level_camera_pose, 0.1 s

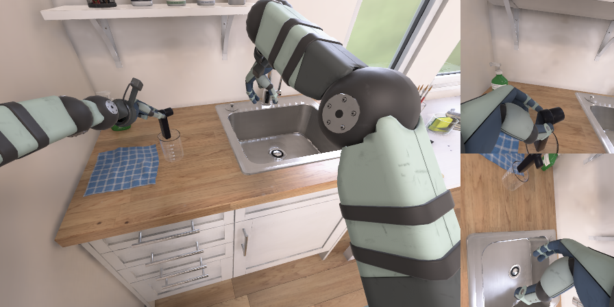R 96 247 521, 43 90 0, -62 29 73, 58, tips 12 3 104, 20 74 106, 6 74 105, -8 34 55. L -215 298 533, 64 58 51, 64 -3 -77, 14, tips 13 -20 104, 12 -55 105, 6 -38 52, -8 -36 47. Camera 477, 0 65 76, 100 0 0
R524562380543590500438529573058t500500500i500500500m500500500r500500500 L446574383564558551564497423014t500500500i500500500m500500500r500500500

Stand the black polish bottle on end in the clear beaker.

R524562380543590500438529573059r500500499 L446584383565557550563496423000t501485496i502515495m500500501
